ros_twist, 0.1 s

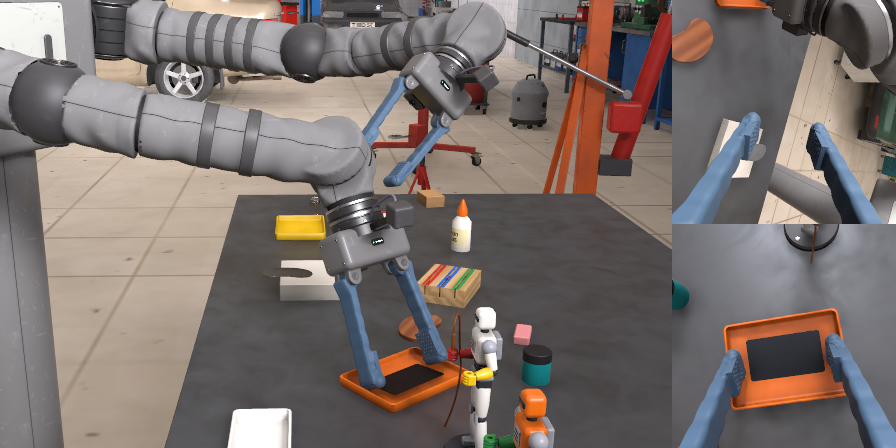R 796 -50 873, 46 -14 -87, -30 -95 0, 85. L 647 155 1055, -23 -71 -66, -50 -50 71, 50. Camera 1186 -818 1286, -51 81 -28, 85 53 1

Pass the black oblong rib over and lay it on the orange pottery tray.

right_twist: {linear: {x: 0.000, y: 0.001, z: 0.062}, angular: {x: 0.00, y: 0.00, z: 0.00}}
right_gripper: {position: 0.094}
left_twist: {linear: {x: 0.000, y: 0.000, z: 0.000}, angular: {x: 0.00, y: 0.00, z: 0.00}}
left_gripper: {position: 0.050}
